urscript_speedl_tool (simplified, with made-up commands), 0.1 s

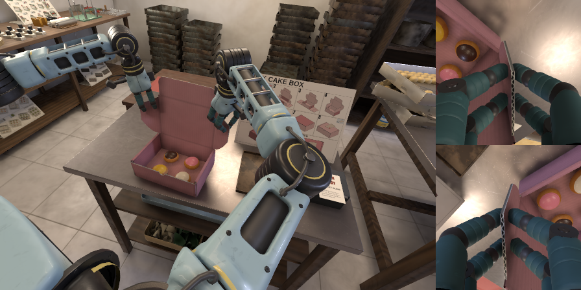R 45 396 555, -3 98 22, -80 11 -59, 0, tips 19 -8 131, 19 6 130, -19 8 131, -19 -6 130. L -211 396 639, 13 98 16, -39 -9 92, 0, tips 19 8 130, 19 -7 130, -19 -6 131, -19 8 131. Base. Camera 1447, 5 66 75, 100 -8 0

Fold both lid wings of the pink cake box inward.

right: speedl(in_tool([-0.002, 0.025, -0.001, 0.07, 0.12, 0.68]), a=5)
right: rq_move(254)
right: set_thumb([0.000, 0.000, 0.000])
right: set_index([0.000, 0.000, 0.000])
right: set_middle([0.000, 0.000, 0.000])
right: set_ring([0.000, 0.000, 0.000])
left: speedl(in_tool([-0.002, -0.026, 0.000, -0.04, 0.04, -0.72]), a=5)
left: rq_move(255)
left: set_thumb([0.000, 0.000, 0.000])
left: set_index([0.000, 0.000, 0.000])
left: set_middle([0.000, 0.000, 0.000])
left: set_ring([0.000, 0.000, 0.000])
set_base([0.000, 0.000, 0.00])
